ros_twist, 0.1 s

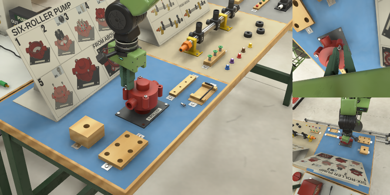R 807 94 86, 0 0 -100, 99 -14 0, 15. Camera 178 902 795, 46 -66 -59, -82 -58 1

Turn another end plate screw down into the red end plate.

twist: {linear: {x: 0.018, y: 0.079, z: 0.008}, angular: {x: 0.00, y: 0.00, z: 0.00}}
gripper: {position: 0.015}
